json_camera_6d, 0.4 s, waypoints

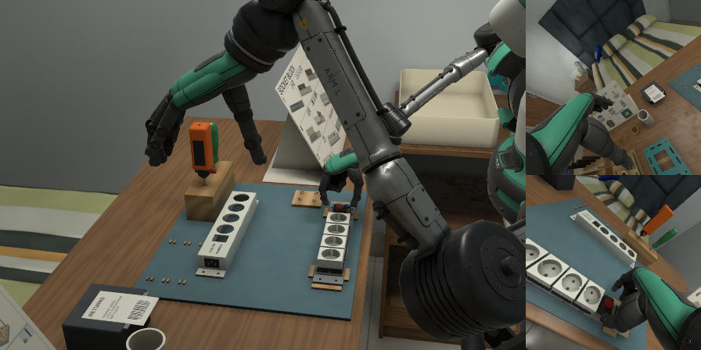R 175 58 1412, 4 89 45, -98 -6 20, 29, tips 14 16 125, 15 79 126, 7 43 78, -10 40 66, -21 39 59. L -63 -27 747, 3 89 46, 98 7 -19, 96, tips 15 12 123, 21 -106 124, 4 -106 125, -13 -107 122, -28 -104 102. Base. Camera 775, -3 -89 -45
{"right": {"position": [0.175, 0.058, 1.412], "rotation": [-0.208, 0.450, -0.868, -0.978, -0.064, 0.201], "gripper": 0.029, "thumb": [0.014, 0.016, 0.125], "index": [0.015, 0.079, 0.126], "middle": [0.007, 0.043, 0.078], "ring": [-0.010, 0.040, 0.066], "little": [-0.021, 0.039, 0.059]}, "left": {"position": [-0.063, -0.027, 0.747], "rotation": [0.203, -0.455, 0.867, 0.979, 0.069, -0.193], "gripper": 0.096, "thumb": [0.015, 0.012, 0.123], "index": [0.021, -0.106, 0.124], "middle": [0.004, -0.106, 0.125], "ring": [-0.013, -0.107, 0.122], "little": [-0.028, -0.104, 0.102]}, "base": [0.000, 0.000, 0.000]}

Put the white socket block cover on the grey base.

{"right": {"position": [0.175, 0.059, 1.412], "rotation": [-0.208, 0.450, -0.868, -0.978, -0.064, 0.201], "gripper": 0.096, "thumb": [0.015, -0.012, 0.123], "index": [0.024, 0.105, 0.124], "middle": [0.005, 0.104, 0.125], "ring": [-0.010, 0.040, 0.066], "little": [-0.021, 0.039, 0.059]}, "left": {"position": [-0.063, -0.027, 0.747], "rotation": [0.203, -0.455, 0.867, 0.979, 0.069, -0.193], "gripper": 0.096, "thumb": [0.015, 0.012, 0.123], "index": [0.021, -0.106, 0.124], "middle": [0.004, -0.106, 0.125], "ring": [-0.013, -0.107, 0.122], "little": [-0.028, -0.104, 0.102]}, "base": [0.000, 0.000, 0.000]}
